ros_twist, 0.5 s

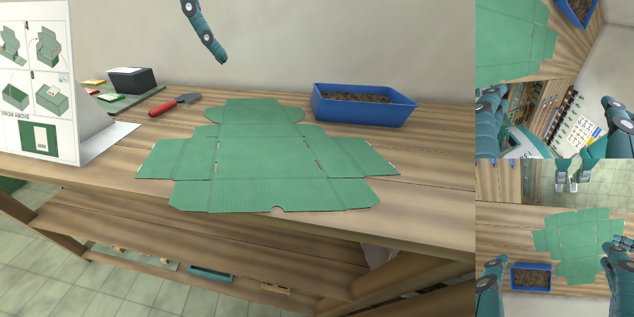R 406 -169 401, 0 0 -100, 0 100 0, 126, tips 0 -75 146, 12 74 147, -12 74 147. L 470 9 263, -13 -80 -58, 24 -60 76, 126, tips 0 75 145, 12 -74 147, -12 -74 147. Base. Head 4 40. Camera 193 6 239, 76 5 -65, 7 -100 0

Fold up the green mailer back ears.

right_twist: {linear: {x: 0.000, y: 0.000, z: 0.000}, angular: {x: 0.00, y: 0.00, z: 0.00}}
right_gripper: {position: 0.126}
right_thumb: {thumb_x: 0.000, thumb_y: 0.000, thumb_z: 0.000}
right_index: {index_x: 0.000, index_y: 0.000, index_z: 0.000}
right_middle: {middle_x: 0.000, middle_y: 0.000, middle_z: 0.000}
left_twist: {linear: {x: 0.150, y: -0.044, z: -0.028}, angular: {x: -0.42, y: 0.58, z: 1.26}}
left_gripper: {position: 0.126}
left_thumb: {thumb_x: 0.000, thumb_y: 0.000, thumb_z: 0.000}
left_index: {index_x: 0.000, index_y: 0.000, index_z: 0.000}
left_middle: {middle_x: 0.000, middle_y: 0.000, middle_z: 0.000}
cmd_vel: {linear: {x: 0.000, y: 0.000}, angular: {z: 0.000}}
head: {pan: 0.00, tilt: 0.00}
